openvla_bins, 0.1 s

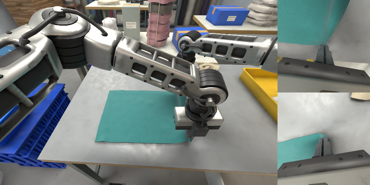R 182 -23 549, 5 70 71, 100 0 -8, 3. L 168 136 392, 13 70 70, 99 -5 -13, 3. Base. Head 3 46. Camera 1166, 0 -70 -72

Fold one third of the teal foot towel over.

125 126 126 128 130 126 1 126 126 126 128 129 127 0 128 128 128 128 128
